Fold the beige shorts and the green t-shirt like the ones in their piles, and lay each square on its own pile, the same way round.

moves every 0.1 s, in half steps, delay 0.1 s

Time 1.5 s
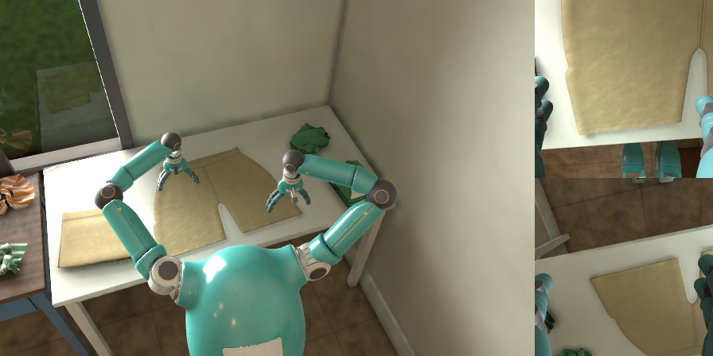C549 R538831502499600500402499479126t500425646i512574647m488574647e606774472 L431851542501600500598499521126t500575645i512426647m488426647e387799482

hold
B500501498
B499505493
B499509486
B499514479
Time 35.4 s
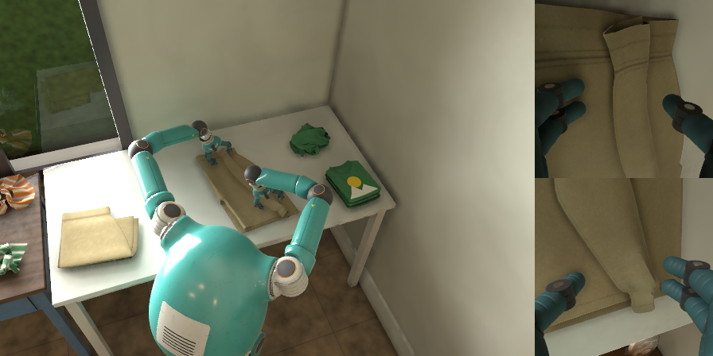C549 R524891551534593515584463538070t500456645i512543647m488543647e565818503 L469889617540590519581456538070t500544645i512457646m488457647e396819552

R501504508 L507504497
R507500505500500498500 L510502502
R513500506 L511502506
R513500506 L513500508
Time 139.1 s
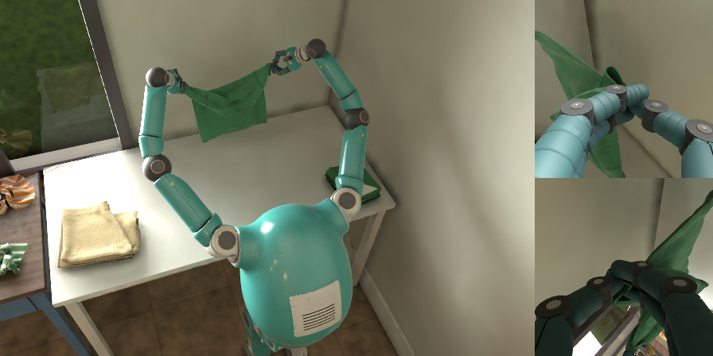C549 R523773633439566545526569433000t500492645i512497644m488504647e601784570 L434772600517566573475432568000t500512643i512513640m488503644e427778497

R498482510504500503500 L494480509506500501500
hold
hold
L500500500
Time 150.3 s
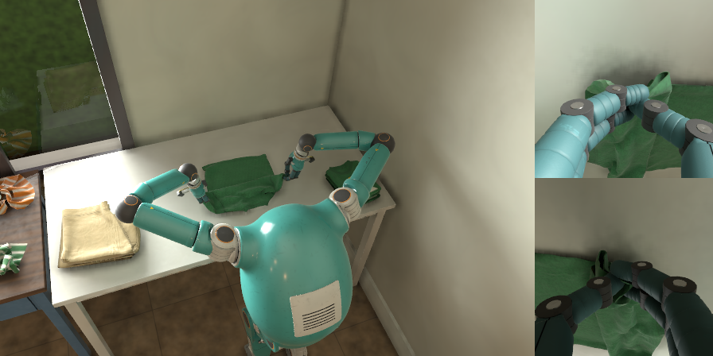C549 R543883581472596505535515407000t500493644i512497644m488504647e633816569 L454882548518596522465485592000t500512643i512513640m488503644e404805475

L500500500
hold
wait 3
R508520491497500495500 L502518486496500501500e501500504
R515538480493500491500 L504538474490500500500e501504508
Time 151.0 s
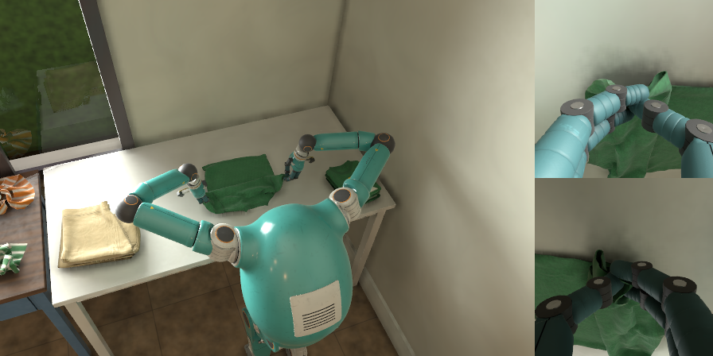C549 R543883581472596504535514407000t500493644i512497644m488504647e633816569 L454882548518596521465486593000t500512643i512513640m488503644e404806475

R518546475491500491500 L505546470488500500500e499508508
R516542478493500493500i500486491 L502544472490500500500
R510526485497500495500 L501526482
L501508492
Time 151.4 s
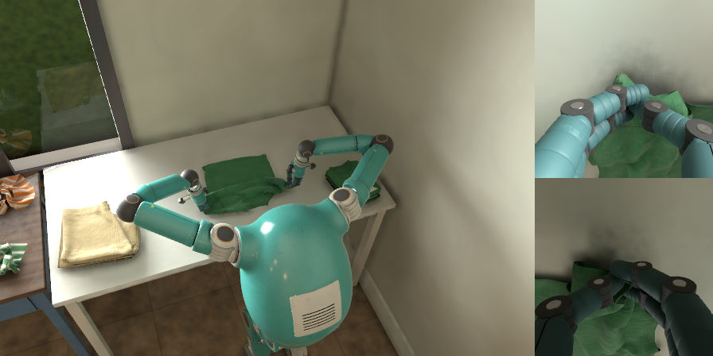C549 R546892577478597499535508407000t500493644i512496644m488504647e632819569 L454891542517597514465492593000t500512643i512513640m488503644e404807477

L500500498
hold
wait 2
R500500500t500521487i500490493m500481489 Lt500483491i500502497m500513492
Rt500505495i500506499m500497495 Lt500495498i500486504m500497499
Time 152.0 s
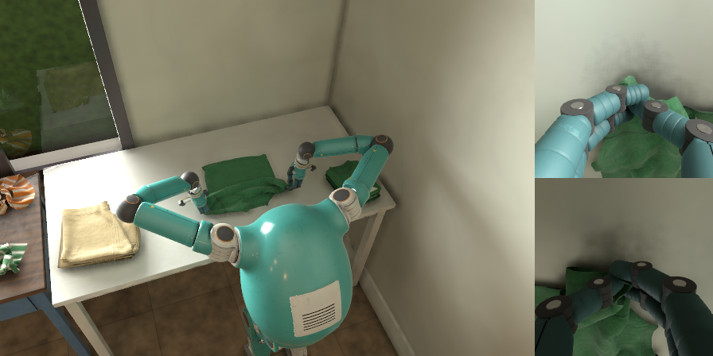C549 R547893576479598499535507407000t500493644i512496644m488504647e632819570 L454892541517598514465493593000t500512643i512513640m488503644e404808476

Rt500489500i500522502m500513499 Lt500508502i500471506m500480502
Rt500483502i500519503m500518500 Lt500513503m500479502
Rt500480503i500523504m500518501 Lt500516503m500476501
Rt500489502i500514502m500513501 Lt500508502i500485502m500487501
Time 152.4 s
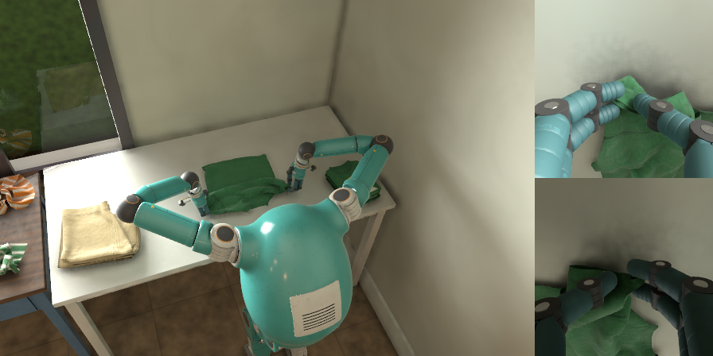C549 R547893576478598499535507407017t500482645i512513645m488517646e632819570 L454892541517598514465493593015t500520645i512489645m488486646e404808476

Rt500497500i500508501m500504500 Lt500502501
Ri500502500m500499500 Lt500499500m500499500
Li500497500
Rt500501500
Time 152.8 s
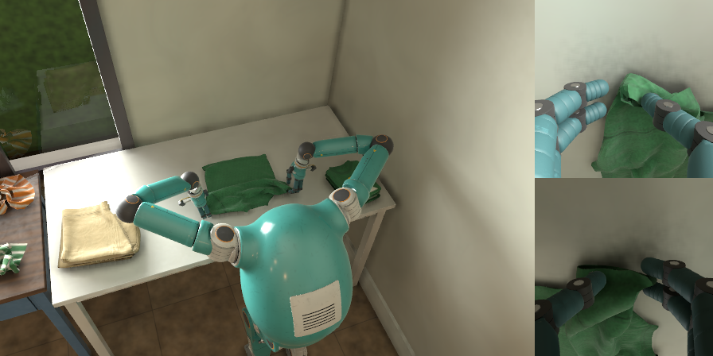C549 R547893576478598499535507407031t500475645i512523647m488524647e632819570 L454892541517598514465493593030t500524646i512478647m488477646e404808476

hold
Rm500499500
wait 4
R502498502500500498500 L498498500498500502500
R504494503499500496500 L494492499495500505500
R506488503497502491500 L490484500493500507500
R508482503498502489500 L490478500491498509500
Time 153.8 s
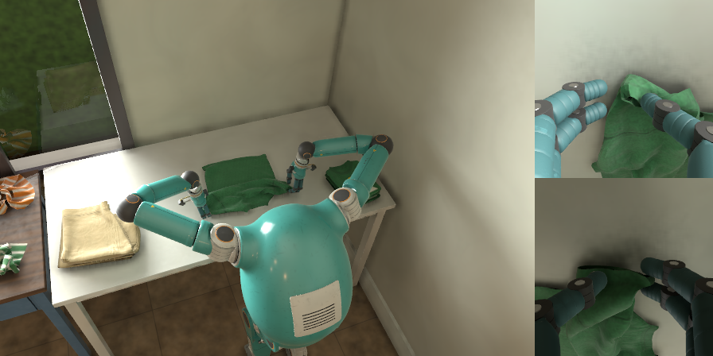C549 R547893576480598499535506407030t500476645i512523647m488523647e632819570 L454892541516598512465494594030t500524645i512477646m488477646e404807477

R504472501500500490500 L498466498491498509500
R499460494500500490500 L511450494491500507500
R494450487500500490500 L522440491493500507500
R489444478500500490500e472470510 L530442489492500509500
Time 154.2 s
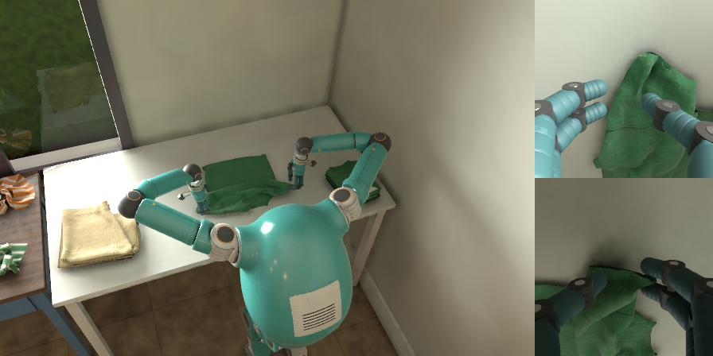C549 R548887576487599498535503406030t500476645i512523647m488523647e629816571 L454884540510599506464498593030t500524645i512477646m488477646e406804479

R486450473500500490500 L542452492492500509500
R484458471500500490500 L549464498494500509500e526472543
R482470471502500490500 L551476500497500508500e528474543
R482478473501500492500 L548484502497500506500e526478541
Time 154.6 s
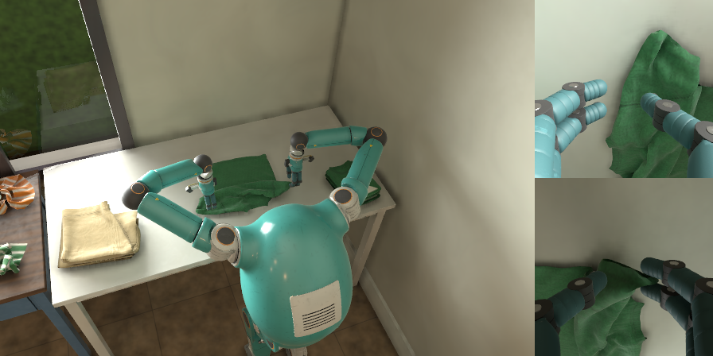C549 R546876571495600498535500406030t500476645i512523647m488523647e624811573 L462874538504600501465500593030t500524645i512477646m488477646e410798485

R484486475501500494500 L540492502
R487490482503500496500 L534496503500500502500
R492496489 L522500501500500502500
R497498495500500498500
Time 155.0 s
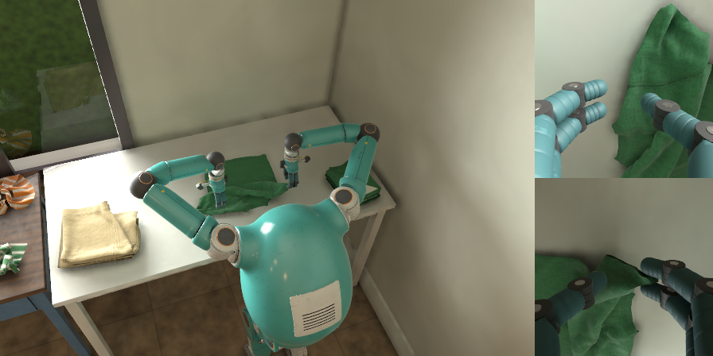C549 R543873566500600500535500406030t500476645i512523647m488523647e617809575 L471871539500600500464500593030t500524645i512477646m488477646e414795493

hold
hold
hold
R503504505
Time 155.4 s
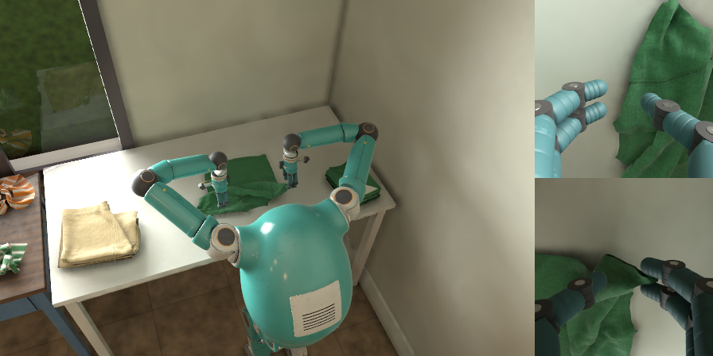C549 R542872565501600500535500406030t500476645i512523647m488523647e616809576 L472871539500600500465500594030t500524645i512477646m488477646e415795494

R506512511
R509520518m500500499
R511526522i500501500
R514532527
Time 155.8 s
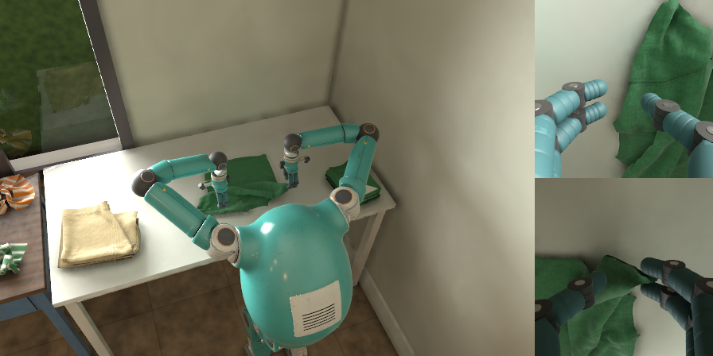C549 R543875567501600500535500406030t500476645i512523647m488523647e617810575 L472871539500600500465500594030t500524645i512477646m488477646e415795494

R517536531500500502500
R519540533
R519540533m500500501
R516534529
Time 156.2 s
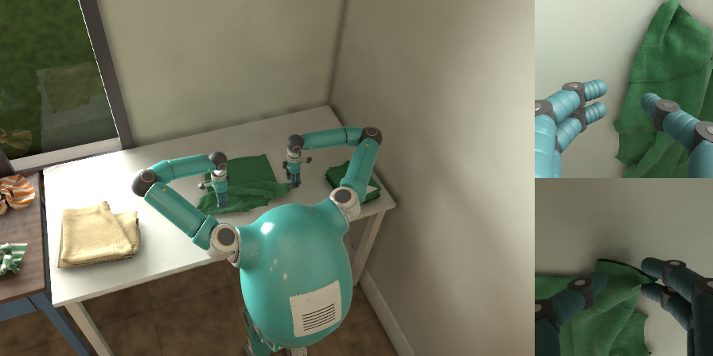C549 R547882574500600500535500406030t500476645i512523647m488523646e621814575 L472871539500600500465500594030t500524645i512477646m488477646e415795494

R512528524
R509522518i500499500
R506514513
R503508507
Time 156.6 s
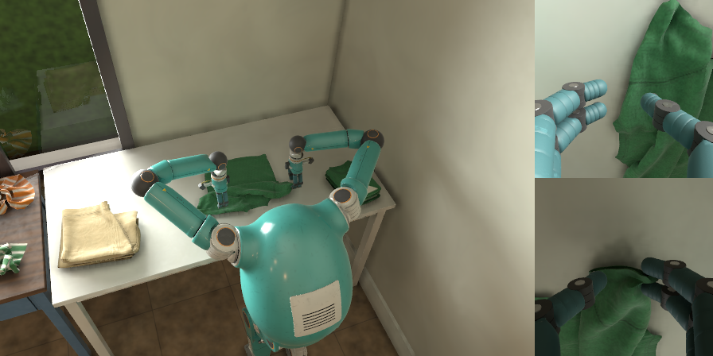C549 R550889579500600500535500406030t500476645i512523647m488523647e623817574 L472871539500600500465500594030t500524645i512477646m488477646e415795494

hold
hold
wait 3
R500498500
hold
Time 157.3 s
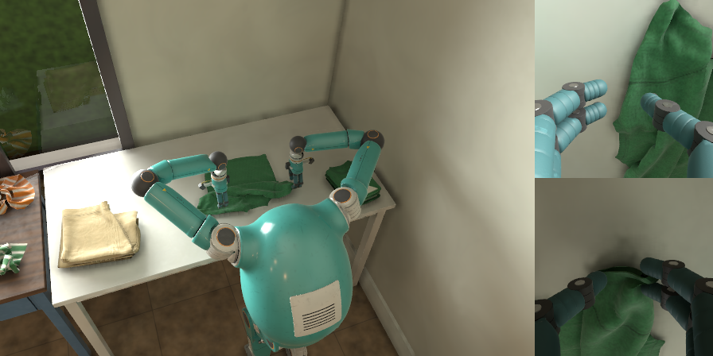C549 R550890580500600500535500406030t500476645i512522647m488523647e624818574 L472871539500600500465500594030t500524645i512477646m488477646e415795494

hold
hold
Ri500515501
Ri500520502
Ri500520502
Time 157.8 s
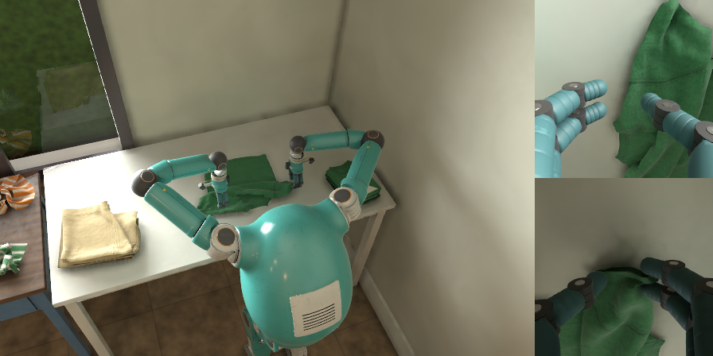C549 R550889580500600500535500406031t500476645i512525647m488523647e624817574 L472871539500600500465500594030t500524645i512477646m488477646e415795494

Ri500521500
Ri500521498
Ri500519498
Ri500514498
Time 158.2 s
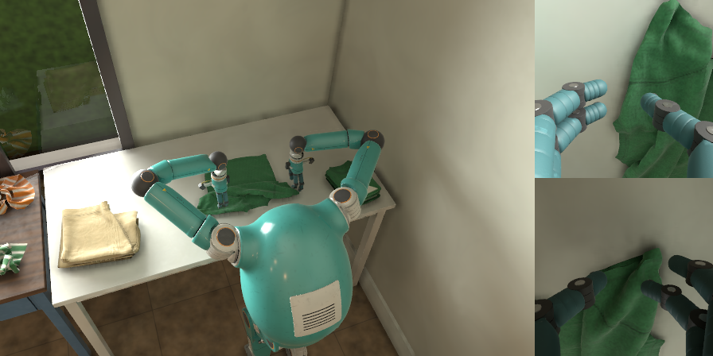C549 R550889580500600500535500406044t500476645i512551648m488523647e624817574 L472871539500600500465500594030t500524645i512477646m488477646e415795494

Ri500508499
hold
hold
R496494497t500505500i500491500m500495500 L502502502t500495500i500505500m500504500
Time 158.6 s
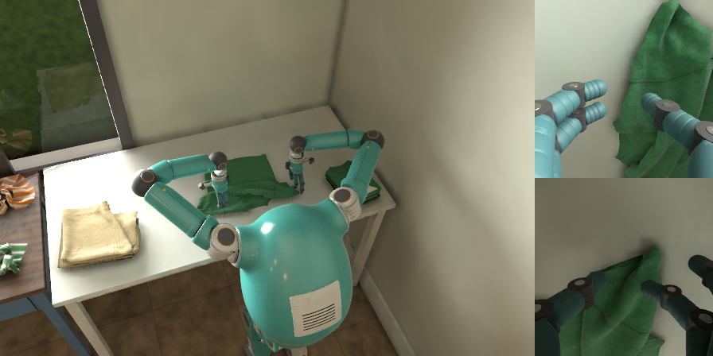C549 R550889580500600500535500406051t500476645i512565647m488523647e624817574 L472871539500600500465500594030t500524645i512477646m488477646e415795494

R495486495i500488500 L505504505500500498500
R495482493t500505500i500488500m500494500 L507506505t500495500i500505500m500504500
R495482493t500505500i500488500m500494500 L507506505498500498500t500495500i500505500m500504500
R491480491t500504500i500488500 L509506508t500496500i500505500m500504500
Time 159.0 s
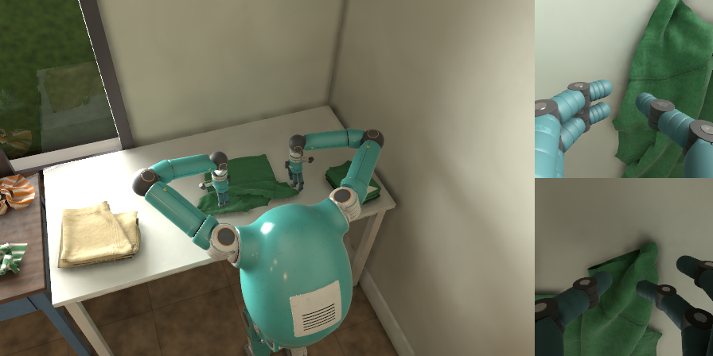C549 R549887579500600500535500406037t500481645i512553647m488518647e623817574 L473872540501600500465501594020t500519645i512482646m488481646e415795495

R489478490t500503500i500488500 L511508510500500498500m500504500
R487478490i500488500 L511510510501500496500i500501500m500501500
R484480487i500488500e487484504 L511512510499500496500t500494498i500504499m500503499
R478488484498498500500i500488500 L512514512499500496500t500499500i500501500m500501500
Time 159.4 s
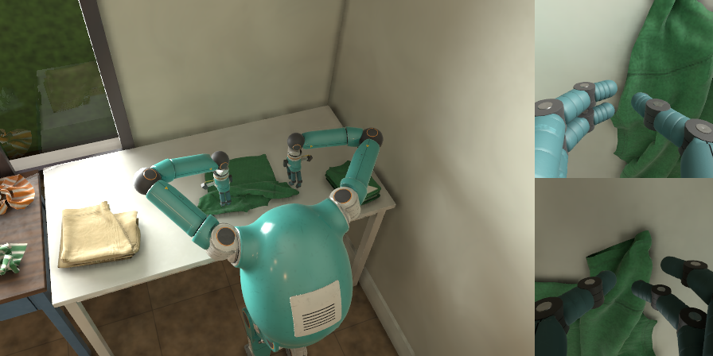C549 R547882576500600500535500406025t500485645i512539647m488514647e622815575 L475874542503600499465502593013t500515645i512486646m488484646e416796497

R475496482i500488500 L514516512499500496500t500496499i500503499m500503499
R469500479496500501500i500488500 L514518512499500496500t500503501i500499501m500501501
R462502474495500503500i500488500 L514518512501500494500
R452504472495500505500i500488500 L514520512501500494500t500503501
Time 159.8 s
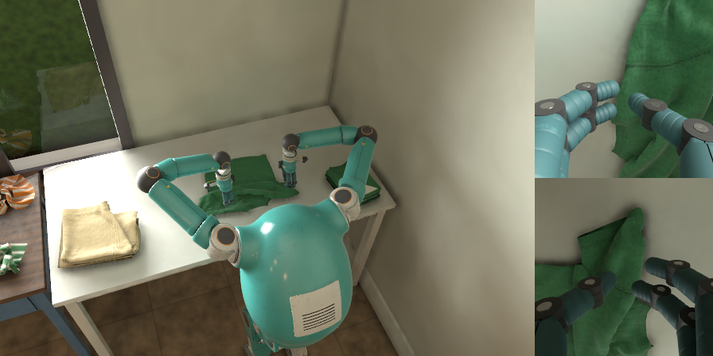C549 R541881572499600498535498407018t500485645i512525647m488514647e616814577 L478878544506600498465504593009t500513645i512487646m488486646e418799501

R446506469495500505500t500503499i500500499m500498499 L515524510499500494500i500499500
R446508469495500503500t500507497i500499498m500495498 L513526510499500494500
R446510469495500503500t500501500i500498500m500499500 L511524508499500494500
R448510471495502505500t500502499i500494499m500498499 L509524506
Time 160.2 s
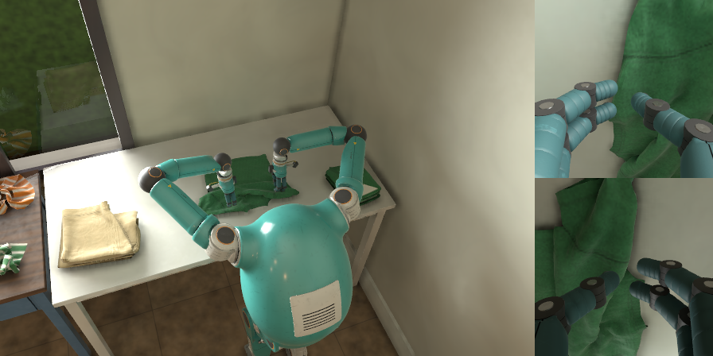C549 R529882565497600494536496407010t500489644i512519646m488512646e606816580 L481883547511599497465506593012t500515646i512486647m488486647e418802504

R455512477495502505500t500504499i500492499m500496499 L508526503
R466514482495500503500t500497502i500497501m500502501 L508526501e504508511
R474516488495500503500t500496502 L508526503500500498500e506506511
R483518493i500501501m500504501 L506524503
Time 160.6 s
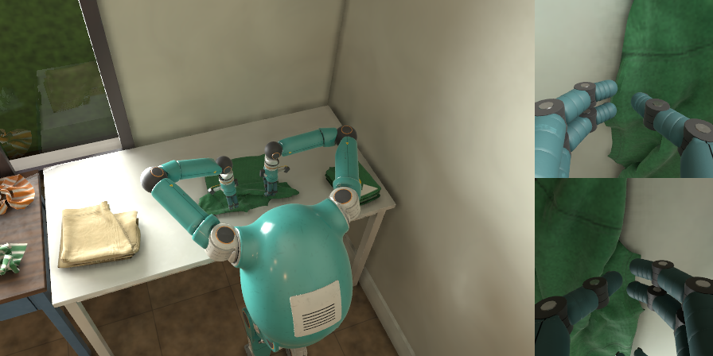C549 R520886560493599490535493407008t500487645i512514646m488512646e596820582 L483889548512599497465507593012t500515646i512486647m488486647e420805507

R489522494 L504524501
R490526496t500499500e490508500 L504520501
R492530499e492510501 L504520501
R494530499 L504516503
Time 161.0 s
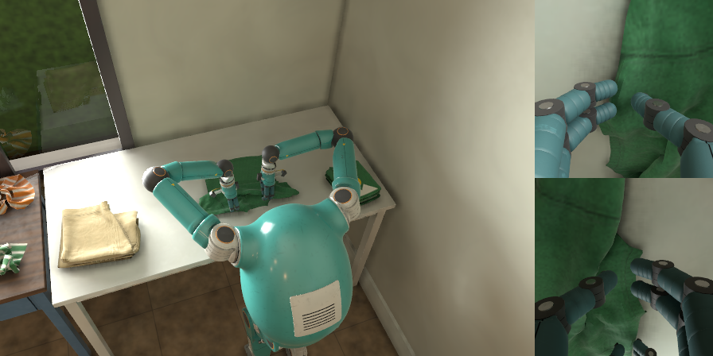C549 R518890559493599490535493407011t500485646i512514647m488514646e594822582 L484893548513599497465507593012t500515646i512486647m488486647e420807509

R498532498 L502518500
R498524500 L500512500
R498522500 L500512498
R498520500 L500510500
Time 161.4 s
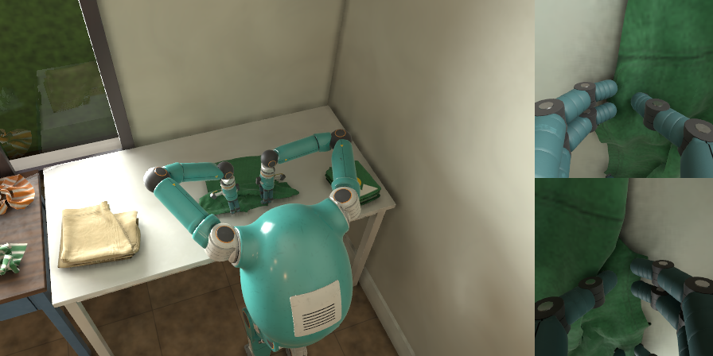C549 R517896559493599490535493407011t500485646i512514647m488514646e593825582 L484896548513599497465507593012t500515646i512486647m488486647e421809510

R500518500 L500508500
hold
hold
R503506494498500500500 L503504494
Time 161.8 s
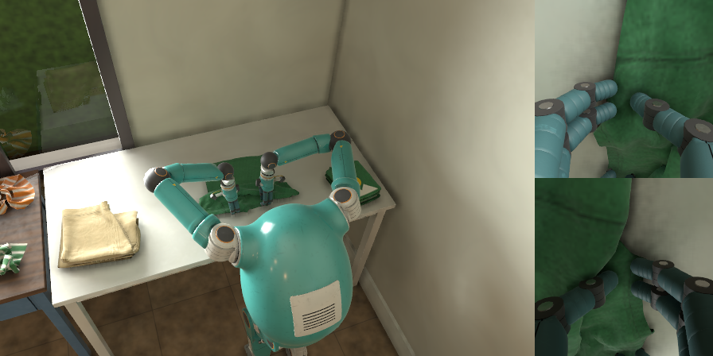C549 R517899559492599490535494407011t500486645i512514646m488514646e593827582 L484897548513599498465507593011t500515645i512486647m488486647e421810510

R506506491t500498501 L504504490498500500500
R506504487 L504504486
R507506483496500497500 L505504483
R509506479 L505504481496500499500
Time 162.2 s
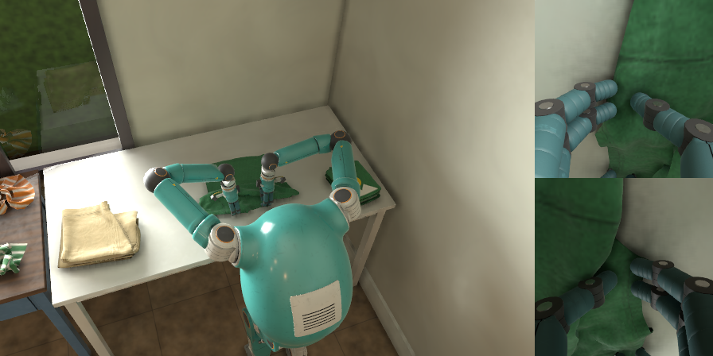C549 R517898557492599490535493407012t500485645i512514646m488514646e593827582 L485897546513599497465507593011t500515645i512486647m488486647e421809510

R512506478 L506504477
R512506474496500497500 L508504473496500499500
R513506470 L509504469496500499500
R516506466494500497500 L510504465496500499500t500501501
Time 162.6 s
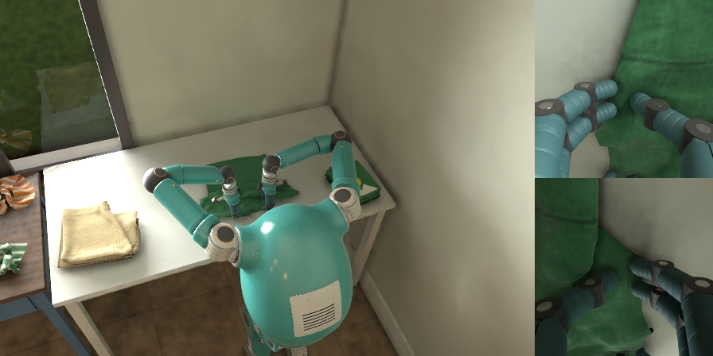C549 R519898553493599489535492407012t500485645i512514646m488514646e593827582 L487897542513599496465508593011t500515645i512486647m488486647e420809509

R518506462 L512504461496500497500
R518506460494500497500 L513504459494500497500
R517506458e500500502 L513504457
R517508458494500497500e498500502 L513504456494500499500
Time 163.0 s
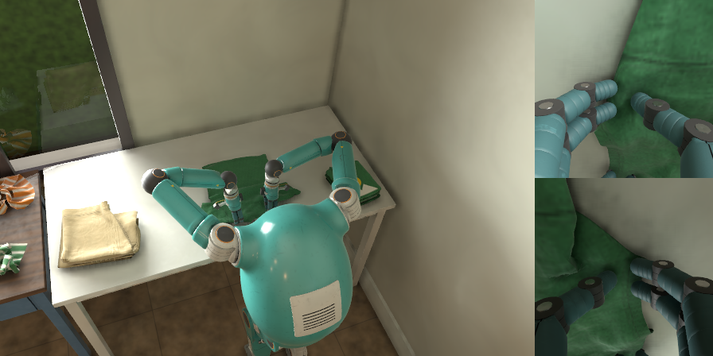C549 R523898544494599486535489407012t500485645i512514646m488514646e594827582 L490897533514599494465511593012t500515645i512486647m488486647e419809508

R519508458 L513504456494500499500
R519508458494500497500 L511504457494500499500e502494500
R518508460494498497500t500498501 L511504459
R516508464494498497500 L512504463494500497500
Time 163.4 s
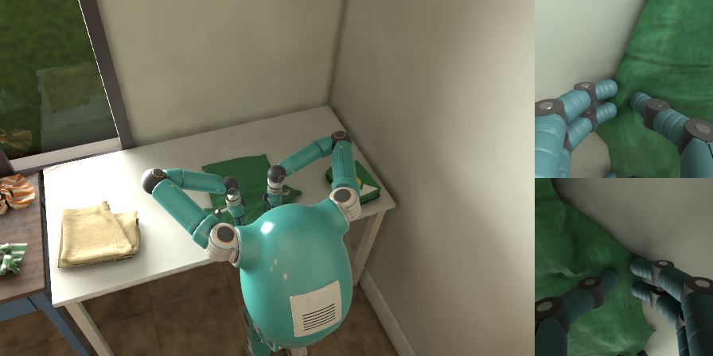C549 R526898537495599484535487407011t500485645i512514646m488514646e593827582 L492897525514599491465513593012t500515646i512486647m488486647e419809508

R516508466494500497500 L511504467
R513508470 L509504471496500499500
R512508474496500497500 L506504473
R512508478496500497500 L506504477496502499500
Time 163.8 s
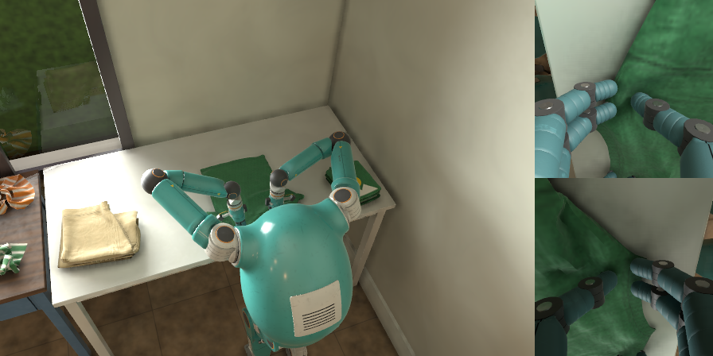C549 R528898531495598482535485408011t500485645i512514646m488514646e593828582 L494897519515598490465515592012t500515646i512486647m488486647e419809508

R509508481496500497500t500497502 L505504481
R507508483 L504506485496500499500
R506508485496500497500 L504506486
hold
